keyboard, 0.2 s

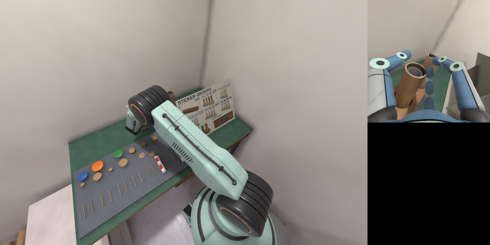R -157 519 631, 45 -6 89, 89 6 -45, 38, tips 0 -48 147, 14 9 148, -13 10 147. Base. Camera 700, 0 77 63, 100 0 0

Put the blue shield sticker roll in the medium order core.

> d1 r8 s7 e1 x1
